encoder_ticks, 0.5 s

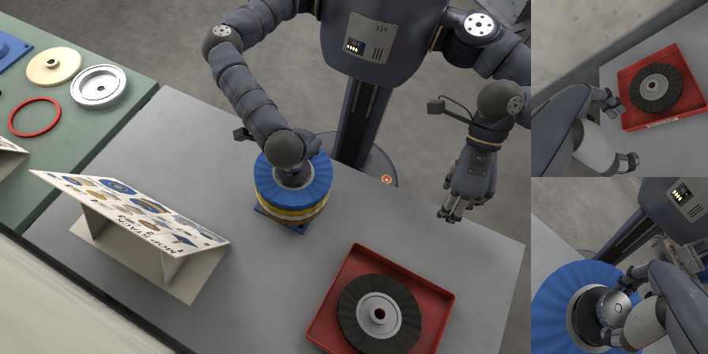R joints 97 9 -94 67 129 -111 -122, 476 -28 211, -1 1 -100, -100 -9 1, 49, tips 15 14 124, 23 79 126, 6 78 126, -10 40 66, -21 39 59. L joints 75 74 -51 131 68 -96 63, 450 311 271, 0 0 -100, -98 -22 0, 57, tips 15 -11 124, 24 -82 125, 6 -83 126, -10 -40 66, -21 -40 59. Torso joints 667. Base. Camera 948 176 994, -44 -27 -86, -48 88 -3
3148,2154,976,2812,3513,787,661,49,15,14,124,23,79,126,6,78,126,-10,40,66,-21,39,59,2903,2887,1462,3539,2826,959,2761,57,15,-11,124,24,-82,125,6,-83,126,-10,-40,66,-21,-40,59,667,0,0,2048

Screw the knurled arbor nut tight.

3151,2169,970,2822,3528,818,716,29,17,41,119,23,65,123,6,62,122,-10,40,63,-21,39,57,2904,2885,1462,3539,2827,958,2761,57,15,-10,124,24,-82,125,6,-84,126,-10,-40,66,-21,-40,59,667,0,0,2048
